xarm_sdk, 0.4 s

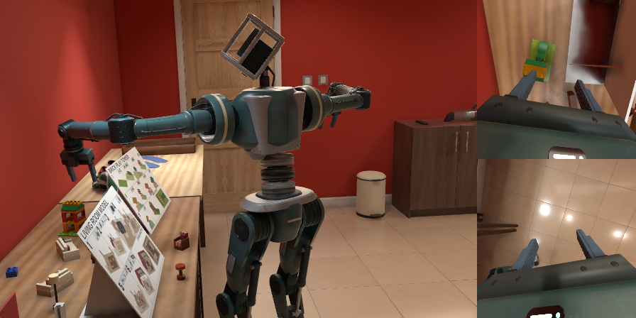R 407 -663 276, 35 0 -94, -1 -100 -1, 76. L 398 593 221, 23 -22 -95, -69 -72 0, 76. Base. Camera -1413 1050 672, 82 -53 -22, -55 -84 -4
right.set_servo_cartesian([407.1, -663.1, 276.1, -179.6, -20.8, -0.7])
right.set_gripper_position(584)
left.set_servo_cartesian([397.8, 593.0, 220.7, 179.9, -18.4, -43.5])
left.set_gripper_position(584)
base.move(0.0, 0.0, 0.0)

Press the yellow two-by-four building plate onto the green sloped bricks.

right.set_servo_cartesian([407.2, -663.1, 276.1, -179.6, -20.7, -0.7])
left.set_servo_cartesian([390.8, 585.8, 230.4, 179.6, -18.5, -43.5])
base.move(0.0, 0.2, 0.0)
